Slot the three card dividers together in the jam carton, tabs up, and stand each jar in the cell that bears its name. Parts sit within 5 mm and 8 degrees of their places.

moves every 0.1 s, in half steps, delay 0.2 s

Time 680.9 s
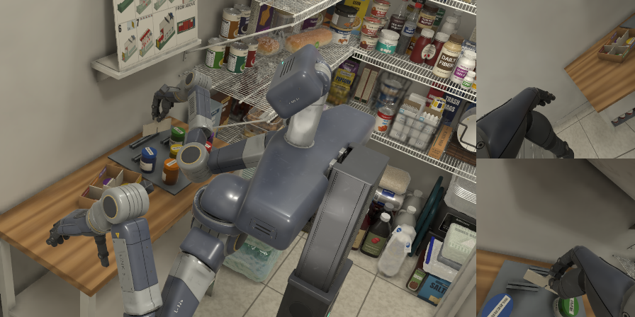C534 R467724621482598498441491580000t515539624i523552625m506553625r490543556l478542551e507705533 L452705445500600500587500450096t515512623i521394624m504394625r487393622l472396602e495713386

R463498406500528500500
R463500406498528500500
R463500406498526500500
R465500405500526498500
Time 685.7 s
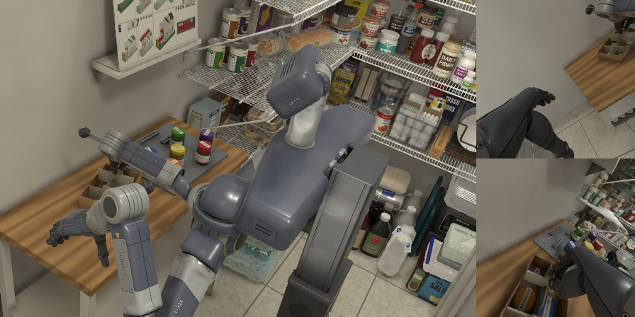C534 R446743569486598513529491595000t514538624i523551625m506553624r490543556l478542551e517709504 L452705445500600500587500450096t515512623i521394624m504394625r487393622l472396602e494713386

R505512503491500504500
R502510502490500502500
R503510503490500502500
R503512503490500502500
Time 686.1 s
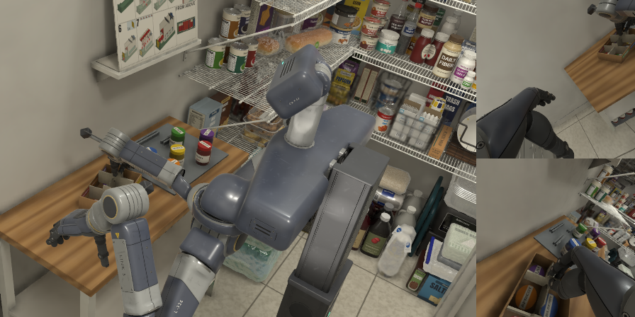C534 R446745569484598508529497596000t514538624i523551625m506553624r490543556l478542551e517709504 L452705445500600500587500450096t515512623i521394624m504394625r487393622l472396602e494713386

R503512503490500502500
R502512502492500502500
R502512500494500501500
R502512502496500501500
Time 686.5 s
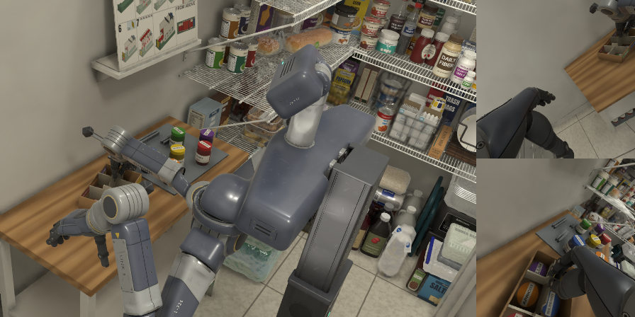C534 R446747569483599502529503596000t514538624i523551625m506553624r490543556l478542551e516709505 L452705445500600500587500450096t515512623i521394624m504394625r487393622l472396602e494713386

R502510502
R504504499
R504500499
hold
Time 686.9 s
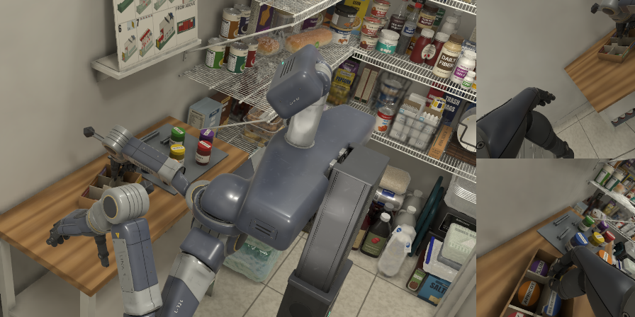C534 R446749569482598499529506595000t514538624i523550625m506552624r490543556l478542551e516709505 L452705444500600500587500450096t515512623i521394624m504394625r487393622l472396602e494713386

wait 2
Rt499500500i500503501m500503500l501500500
Rt499500500m501503500
Rt500501500m501503500
Ri500503501m501503500
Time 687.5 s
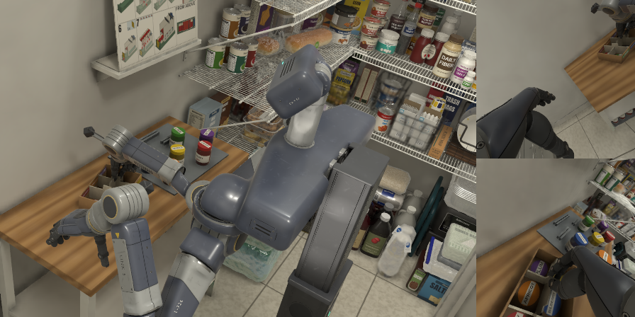C534 R446749569483598499529506595000t514538624i523551625m506553624r490543556l478542551e516709505 L452705445500600500587500450096t515512623i521394624m504394625r487393622l472396602e494713386

Rt500499500m500503500
Rt500499500i501503500m500503500
Ri501503500m500503500
hold
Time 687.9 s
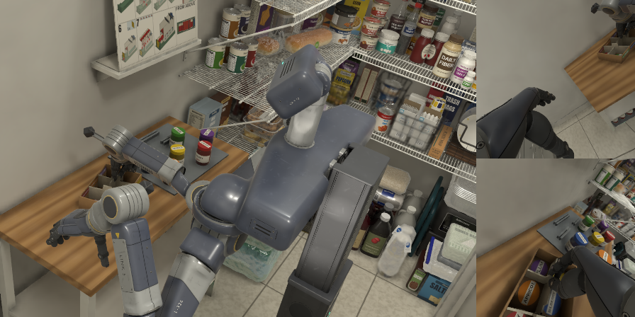C534 R446749569483598498529507595003t515539624i523555627m507558624r490543556l478542551e516709505 L452705444500600500587500450096t515512623i521394624m504394625r487393622l472396602e494713386

Ri501503500
Ri501502500
Ri500501500
Ri500499499
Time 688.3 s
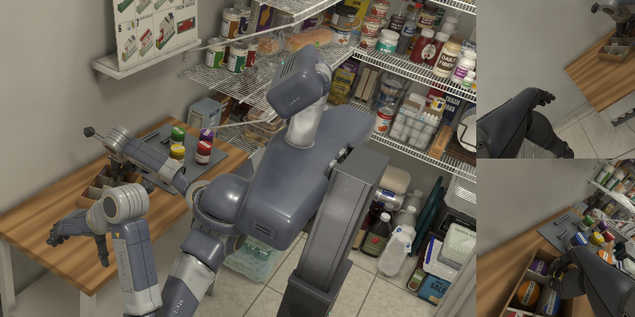C534 R446749569483598498529507595006t515538624i525559627m507560624r490543556l478542551e516709505 L452705445500600500587500450096t515512623i521394624m504394625r487393622l472396602e494713386

R502498500t500492501i499503499m500502501r500497507l500497506
R502484500t500482500i499512499m500510501
R502466502t501471500i499520500m500519501
R509452512502496498500t501465497i500523500m500523500r500500502e489478496
R518452527501492496500t500480499r500500502l501500502
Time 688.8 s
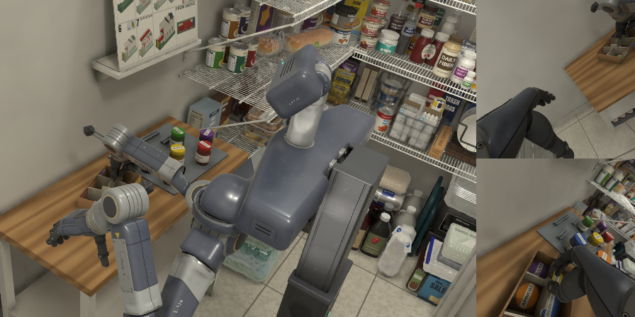C534 R446746569483598499529507595032t515523624i524570626m507570625r490540562l478539557e515708505 L452705445501600500587500450096t515512623i521394624m504394625r487393622l472396602e494713386

R533462550502490491500t500495500r500500502
R546474572502486489500t499505501r500500502
R554488587501484487500t500505501r500500502l500500502
R557496592503482487500l500500501e493510532
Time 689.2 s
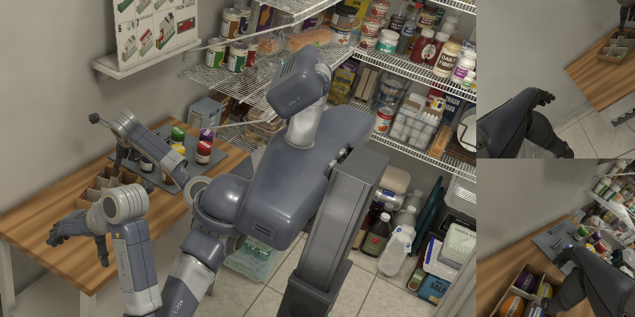C534 R453738579489599498522504597066t515505624i524585626m507586625r490541564l479539558e514706507 L452705444500600500587500450096t515512623i521394624m504394625r487393622l472396602e494713386

R555500586503484487500e492506530
R549498575504486489500
R537498556503490493500
R526498537
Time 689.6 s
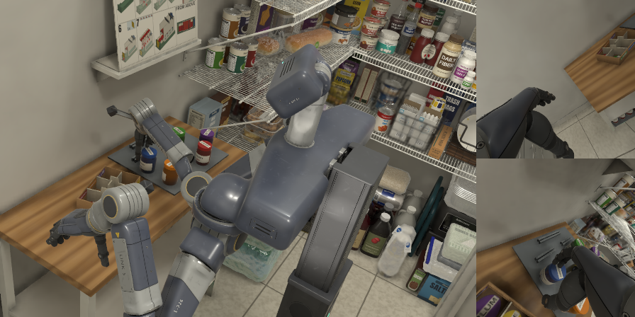C534 R464737597498600499510501599064t515507624i524585626m507586625r490541566l479539560e512708514 L452705445500600500587500450096t515512623i521394624m504394625r487393622l472396602e494713386

R514500517
hold
R502500500500500498500
hold
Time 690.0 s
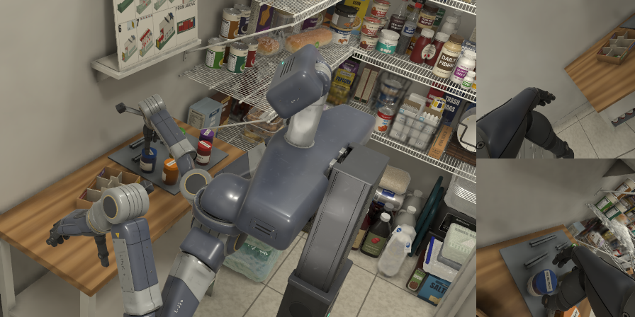C534 R467737602499600500508500600064t515507624i524585626m507586625r490541566l479539560e512709516 L452705445500600500587500450096t515512623i521394624m504394625r487393622l472396602e495713386

hold
R502514502
R502528502
R504530501
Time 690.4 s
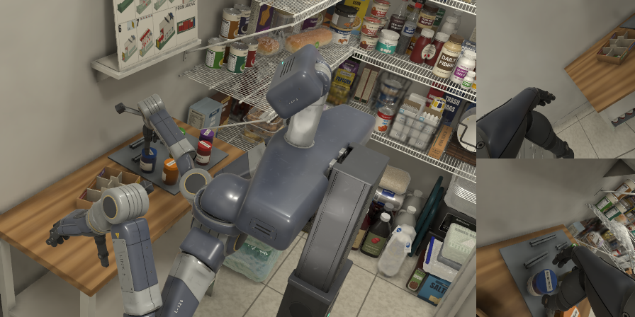C534 R467738602500600500508500600064t515507624i524585626m507586625r490541566l479539560e512709516 L452705445500600500587500450096t515512623i521394624m504394625r487393622l472396602e495713386

R502524500500500502500
R502514500
hold
hold
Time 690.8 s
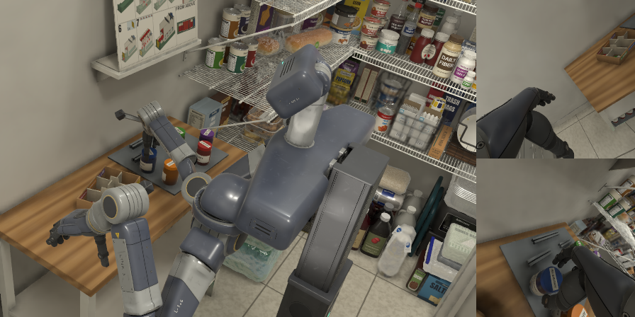C534 R467744602500600500508500600064t515507624i524585626m507586625r490541566l479539560e514712516 L452705445500600500587500450096t515512623i521394624m504394625r487393622l472396602e495713386

Rt500504500i500496500m500496500
Ri500495500m500495500
Rt500505500m500495500
Rt500504500i500495500m500495500
Rt500504500i500495500m500495500
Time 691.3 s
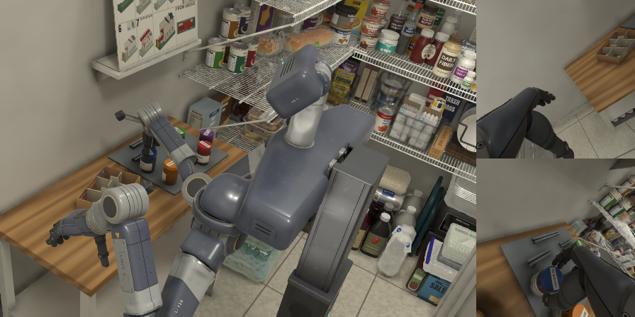C534 R467744602500600500508500600055t515511624i524581626m507582625r490541566l479539560e514712516 L452705445500600500587500450096t515512623i521394624m504394625r487393622l472396602e495713386

Rt500504500i500495500m500495500
Rt500504500i500495500m500495500
Rt499500500i500499500m499500500
Rt500510499i499495499m499496499r500500499l500500499
Rt501520496i499491498m499492497r500500497l501500497
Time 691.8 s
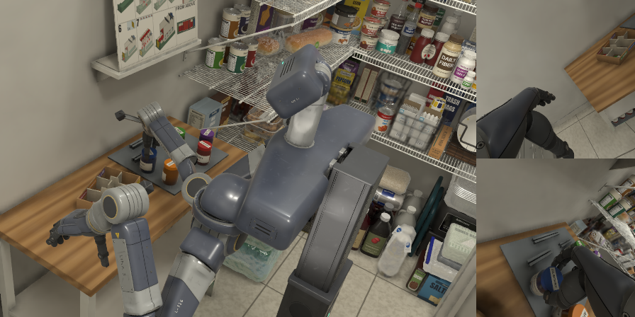C534 R467744602500600500508500600047t515514625i524576626m507576625r490541566l479539560e514712516 L452705445500600500587500450096t515512623i521394624m504394625r487393622l472396602e495713386

R502496500t502527494i499487497m500488496
R502482500m500489497r500500497l501501497
R502462500t502526494i498485497m500487497r500500497l501500498
R500446492l500500498e486472493
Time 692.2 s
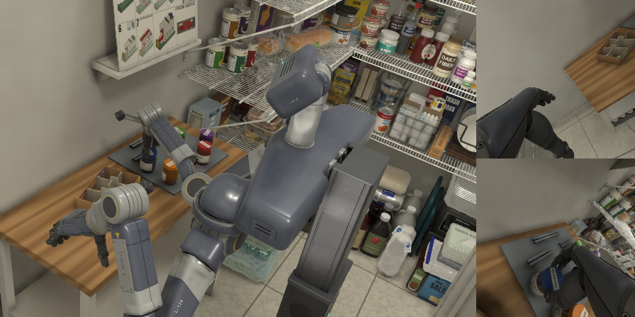C534 R467744602500600500508500600044t515517624i524575625m506576625r490540563l479539557e514712516 L452705445500600500587500450096t515512623i521394624m504394625r487393622l472396602e495713386

R498440482r500500497l500500498e485468489
R493442469e490474484
R487450458r500501497l500501498e495480478
R481462443e502484471
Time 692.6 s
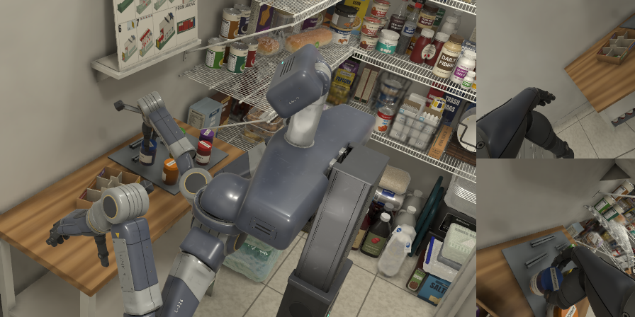C534 R466731598500600500508500600044t515516624i524575625m506575625r490540559l479540554e511706514 L452705445500600500587500450096t515512623i521394624m504394625r487393622l472396602e495713386

R477472429e507488466
R474482418r500501498l500501498e510490463
R470490410e514492460
R470496406e514492462
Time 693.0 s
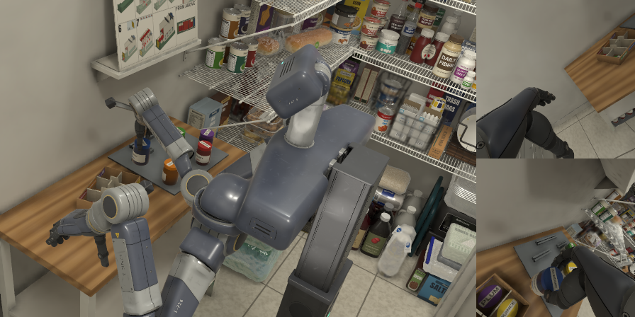C534 R461725583500600500508500600044t515516624i524575625m506575625r490541557l478541552e512704506 L452705445500600500587500450096t515512623i521394624m504394625r487393622l472396602e494713386

R470498408r499501499e513492466
R474498420e511490473
R479500433e508492480
R486506454e506496489
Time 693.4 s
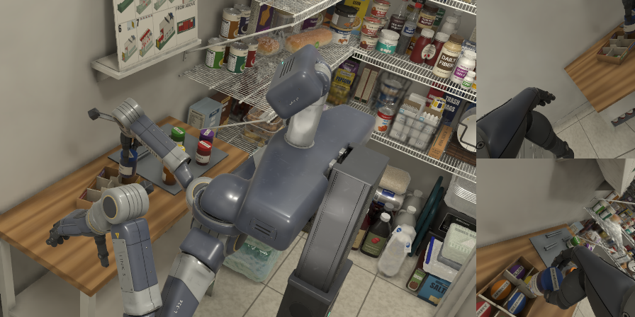C534 R454725564500600500508500600044t515516624i524575625m506575625r490542556l478541551e515702499 L452705444500600500587500450096t515512623i521394624m504394625r487393622l472396602e494713386

R495510475e505500493
R500508490
hold
hold
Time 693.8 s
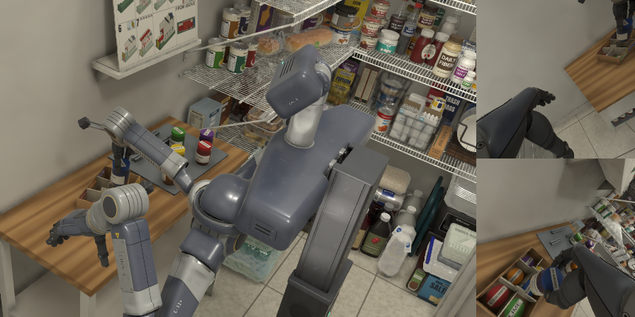C534 R451727556500600500508500600044t515516624i524575625m506575625r490543556l478541551e516702497 L452705445500600500587500450096t515512623i521394624m504394625r487393622l472396602e494713386

hold
R502510502500500498500
R501524504
R503532503500500498500
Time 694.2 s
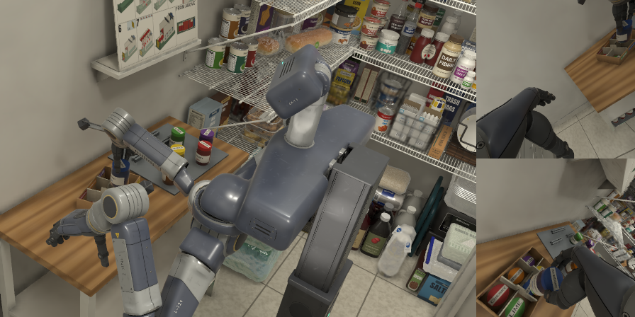C534 R451728556500600500508500600044t515516624i524575625m506575625r490543556l478541551e516702497 L452705445500600500587500450096t515512623i521394624m504394625r487393622l472396602e494713386

R502532502
R502536500
R504540499
R504540499
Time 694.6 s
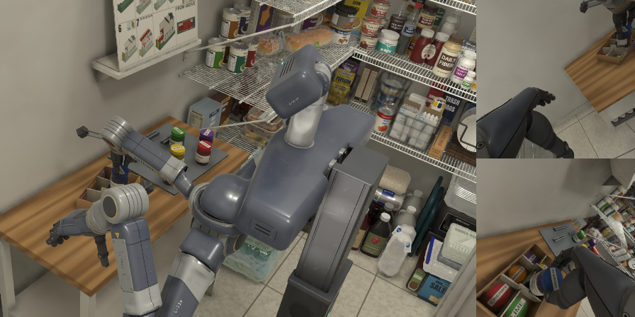C534 R451735557501600500508500600044t515516624i524575625m506575625r490543556l478541551e517705498 L452705445500600500587500450096t515512623i521394624m504394625r487393622l472396602e494713386

R504534499
R504524499
R502516500
R502508502
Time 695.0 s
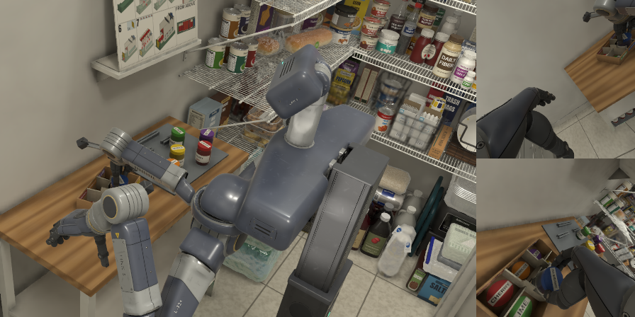C534 R451743557501600500509500600044t515516624i524575625m506575625r490543556l478541551e519709499 L452705445500600500587500450096t515512623i521394624m504394625r487393622l472396602e494713386

hold
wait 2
Rt501514498i499493499m500493498
Rt501500500i500500501m500499500
Rt500499500i500502500m500502500
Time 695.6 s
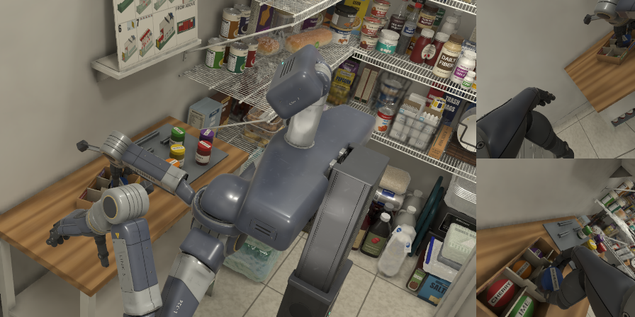C534 R451745557501600500508500600045t515515624i524575625m506576625r490543556l478541551e520710499 L452705445500600500587500450096t515512623i521394624m504394625r487393622l472396602e494713386

Rt500498500i500503500m500503500
Rt500497500i500504500m500504500
Rt500493500i500507500m500507500r500499502l500499501
R502500500i500507500m500507500r500498506l501497503
Rt500496500i500506500r500499505l501498505
Rt500499500r500499503
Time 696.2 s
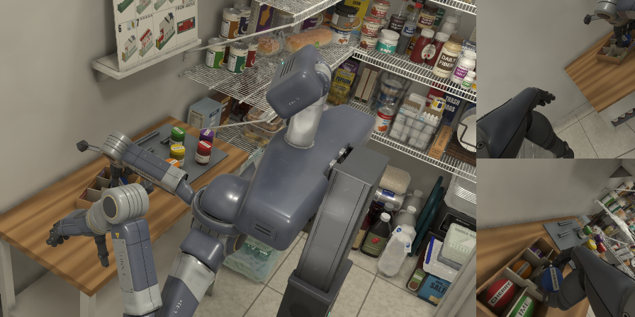C534 R451745557501600500508500600057t515510625i524582626m506582625r490542557l478541551e520710499 L452705445500600500587500450096t515512623i521394624m504394625r487393622l472396602e494713386

Rr500500502l500500502
R504490501r500500502l500500502e497490495
R504472501500498500500r500500502
R511462514500494500500r500500502l501500502
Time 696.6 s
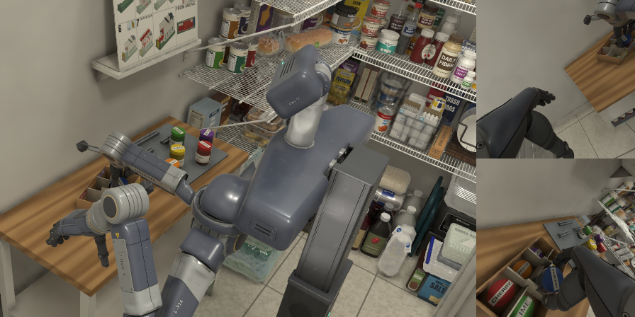C534 R451744557501600500508500600063t515507624i524586626m506585625r490541562l478539556e520709499 L452705445500600500587500450096t515512623i521394624m504394625r487393622l472396602e494713386

R526466535500490500500r500500502l501500502
R543476558500484502500r500500502
R558488580500480502500r500500502l500500502
R565496590500476500500e511526512
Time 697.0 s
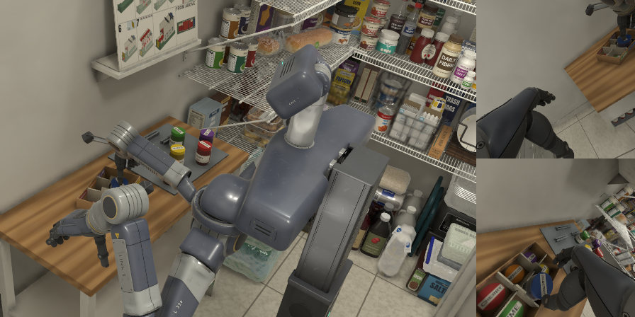C534 R454738561501600500503500600063t515507624i524586626m506585625r490541564l479539558e519709498 L452705444500600500587500450096t515512623i521394624m504394625r487393622l472396602e494713386

R565498592500474500500e506520517
R565500590500472500500e501520524
R565500590500472500500e495518534
R565500592502472500500e488514541
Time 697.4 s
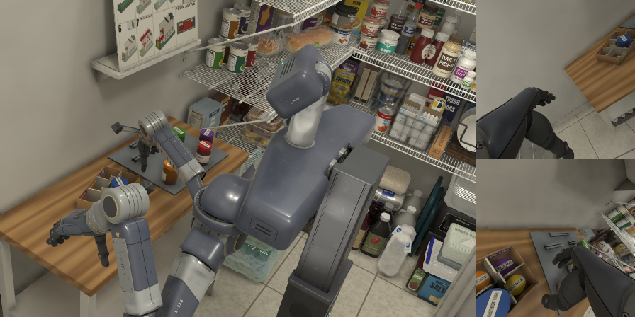C534 R469737583501600499481501598063t515507624i524586626m506585625r490541566l479539560e522715502 L452705445500600500587500450096t515512623i521394624m504394625r487393622l472396602e494713386

R565498592502472502500
R564500586500474502500
R558500580500478500500
R549500565500484500500
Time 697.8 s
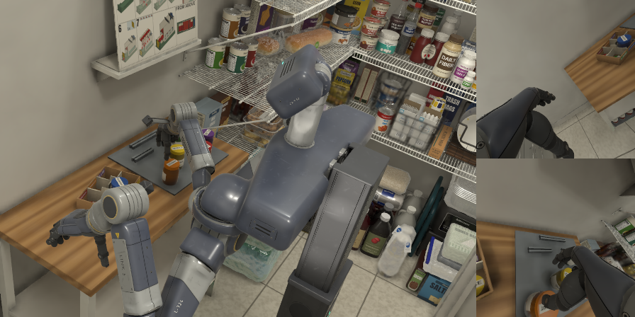C534 R481737601500600500464500593063t515507624i524586626m506585625r490541566l479539560e519717510 L452705445500600500587500450096t515512623i521394624m504394625r487393622l472396602e494713386

R534498546500490500500
R520498526
Re495494505
hold
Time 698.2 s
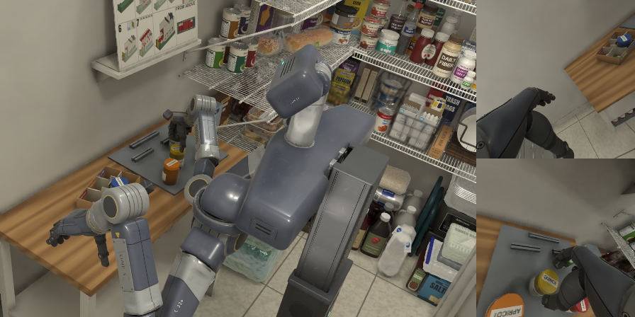C534 R490737613500600500454500589063t515507624i524586626m506585625r490541566l479539560e516718522 L452705445500600500587500450096t515512623i521394624m504394625r487393622l472396602e495713386

hold
hold
R504500501
R504502501
R504510501
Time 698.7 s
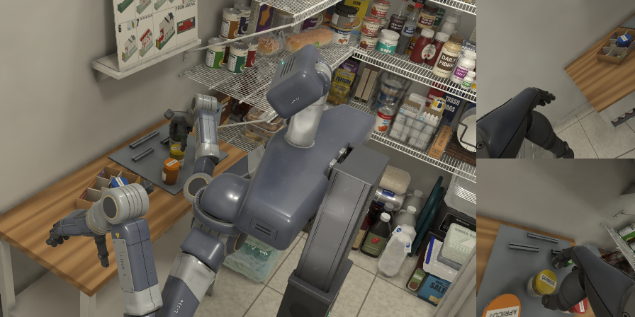C534 R490737613500600500455500589063t515507624i524586626m506585625r490541566l479539560e515717522 L452705444500600500587500450096t515512623i521394624m504394625r487393622l472396602e495713386

R504520499
R502522500
R502520500
R502518502
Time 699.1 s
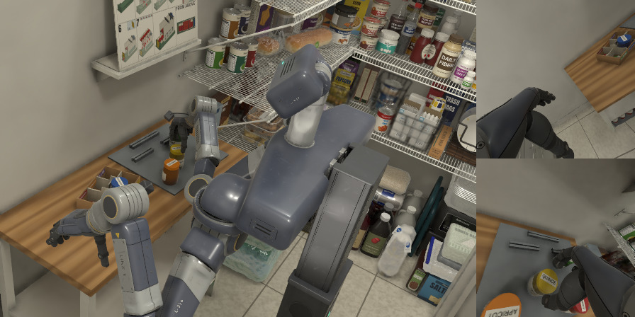C534 R491740613500600500455500589063t515507624i524586626m506585625r490541566l479539560e517719522 L452705445500600500587500450096t515512623i521394624m504394625r487393622l472396602e495713386

R502516502
hold
R502502500
hold
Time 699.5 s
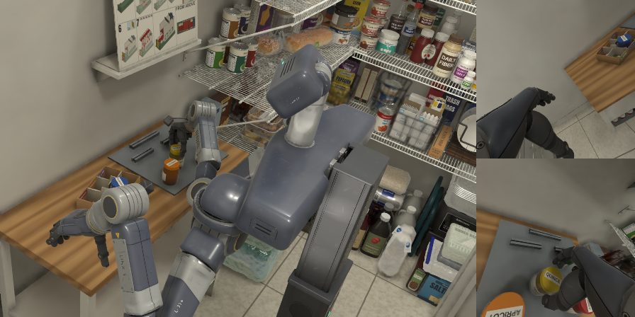C534 R491744614500600500455500589063t515507624i524586626m506585625r490541566l479539560e518720521 L452705445500600500587500450096t515512623i521394624m504394625r487393622l472396602e495713386

hold
Rt500504500i500497500m500496500
Rt500505500i500496500m500495500
Rm500495500
Rt500504500i500495500m500495500
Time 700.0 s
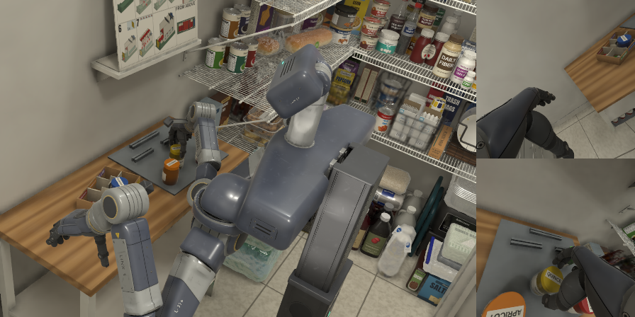C534 R490744613500600500455500589058t515510625i524584626m506582625r490541566l479539560e519720521 L452705445500600500587500450096t515512623i521394624m504394625r487393622l472396602e495713386

Rt500504500i500495500m500495500
Rt500504500i500495500m500495500
Rt500504500i500495500m500495500
Rt500499500i500494500m501500500
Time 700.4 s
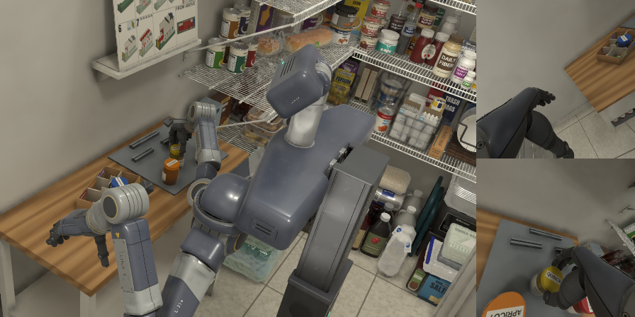C534 R490744613500600500455500589049t515514625i524578626m506577625r490541566l479539560e519720521 L452705445500600500587500450096t515512623i521394624m504394625r487393622l472396602e495713386

Rt500500499i500499500m500499500
Rt500511499i499496499m500495499r500500499l500500499
Rt501522496i499492498m500490497r500500497l501500497
Rt502528494i499488497m500488496
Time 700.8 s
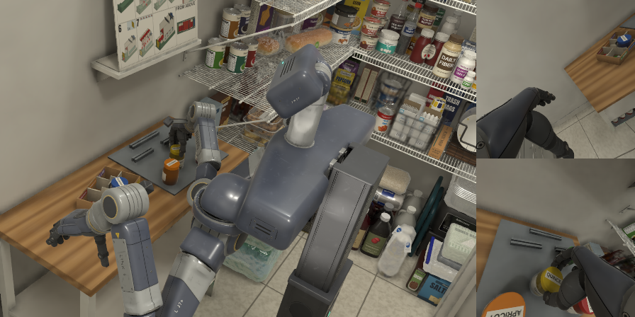C534 R490744613500600500455500589047t515514624i524575626m506576625r490541566l478539560e519720521 L452705445500600500587500450096t515512623i521394624m504394625r487393622l472396602e495713386

R504496501m500488496r500500497l501501497
R502482502t502527494i499487497m499486496r500500497l501501497
R502462500
R499444494r500500497l500500498
R494430489i498487498l500500498e474464502
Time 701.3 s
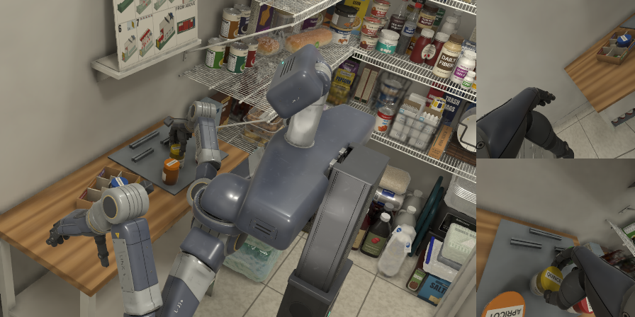C534 R490742613500600500454500589044t515516624i524575625m506575625r490541561l479540555e517719522 L452705445500600500587500450096t515512623i521394624m504394625r487393622l472396602e495713386

R486432481r500501497l500500498e474462493
R478440472500498500500e481468486
R469450462r500501498l500501498e489476478
R463458453e494480473
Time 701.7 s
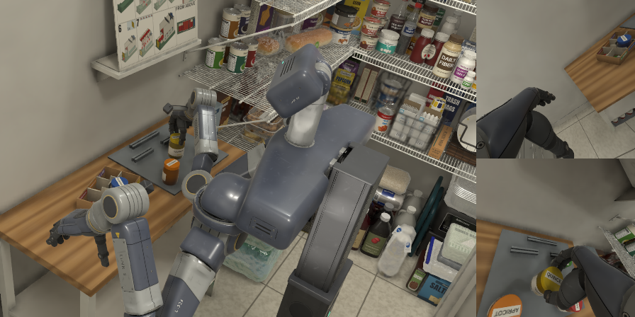C534 R488730611500600500455500589044t515516624i524575625m506575625r490541559l479540553e513713521 L452705445500600500587500450096t515512623i521394624m504394625r487393622l472396602e495713386

R455470442e501488465
R448480438r500501499l500501499e506492460
R442488431e512496459
R439494427e513496458
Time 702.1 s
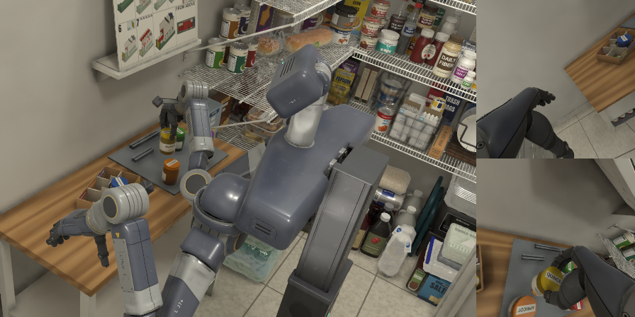C534 R480721601500600500454500589044t515516624i524574625m506575625r490542557l478541551e512709515 L452705445500600500587500450096t515512623i521394624m504394625r487393622l472396602e495713386

R438498423
R438498423
R444502430
R453508443
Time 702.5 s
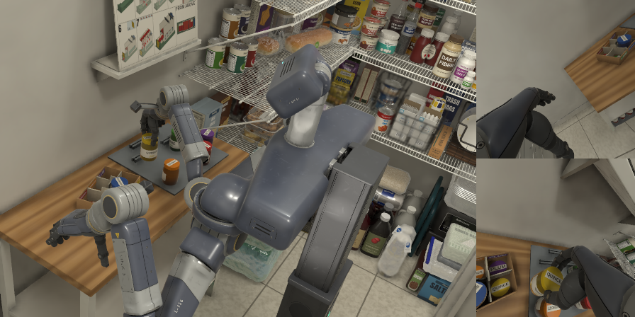C534 R464720583500600500454500589044t515516624i524574625m506575625r490542556l478541551e516708505 L452705445500600500587500450096t515512623i521394624m504394625r487393622l472396602e495713386

R470514464498500500500
R488518482
R499512494
R502504500
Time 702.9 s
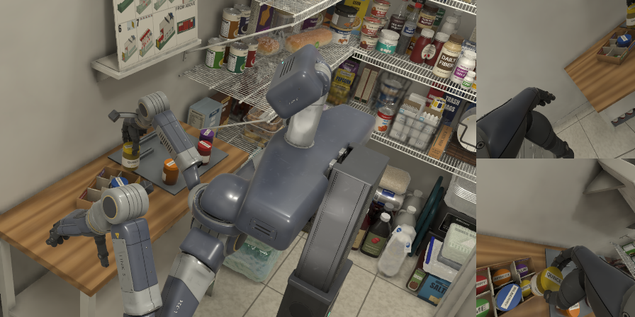C534 R455722572501600500454500589044t515516624i524574625m506575625r490542556l478541551e517709503 L452705444500600500587500450096t515512623i521394624m504394625r487393622l472396602e495713386

hold
hold
R502514502e505506497
R500532502500500502500e511514496
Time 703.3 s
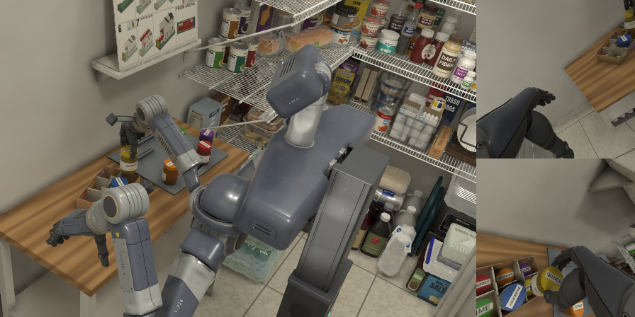C534 R455724571500600499454501589044t515516624i524574625m506575625r490542556l478541551e518709502 L452705445500600500587500450096t515512623i521394624m504394625r487393622l472396602e494713386

R500536502
R502532502
R504530499
R504528499
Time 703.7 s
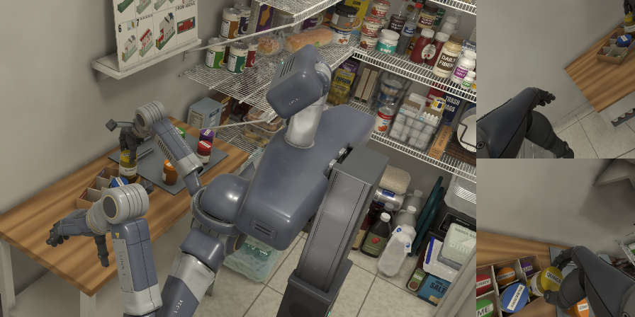C534 R454730572500600500454500589044t515516624i524574625m506575625r490542556l478541551e520713502 L452705445500600500587500450096t515512623i521394624m504394625r487393622l472396602e494713386

R504534499
R504540501
R504536501
R504528501
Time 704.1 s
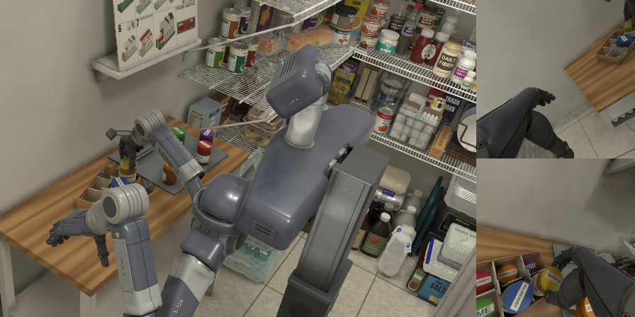C534 R455738571500600500454500589044t515516624i524574625m506575625r490542556l478541551e523717502 L452705445500600500587500450096t515512623i521394624m504394625r487393622l472396602e494713386

R502520500
R502516500
hold
R504500501
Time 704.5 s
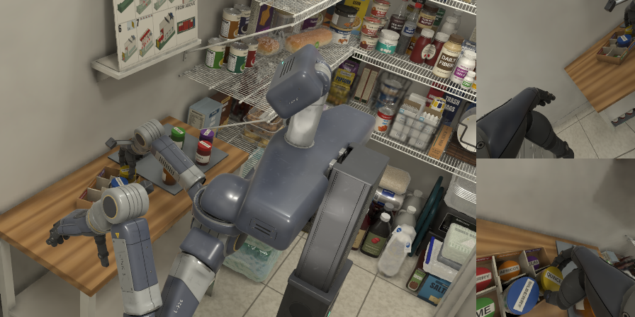C534 R455745571500600500454500589044t515516624i524574625m506575625r490542556l478541551e525720503 L452705445500600500587500450096t515512623i521394624m504394625r487393622l472396602e494713386

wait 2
R502502502t501521496i499490498m501490497
Rt500507499i500497499m500497499
Rt500499500i500501500m500501500
Rt500498500i500502500m499502500
Rt500497500i500503500m500503500
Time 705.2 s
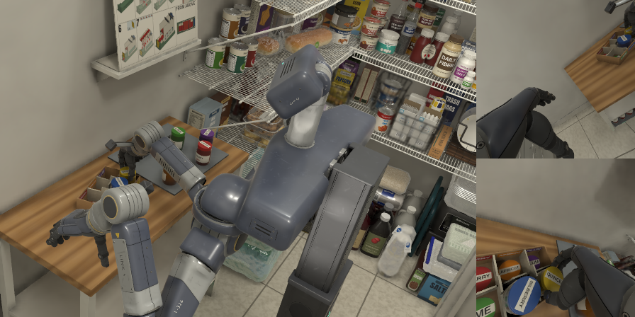C534 R455745571500600500454500589046t515515624i524575625m506576625r490542556l478541551e525720503 L452705444500600500587500450096t515512623i521394624m504394625r487393622l472396602e494713386

Rt500496500i500504500m500504500
Rt500492500i500509500m500508500r500500503l500499503
Rt500495500m500507500r500499504
Rt500498500r500500505l501498506
Rr500499504l500499503
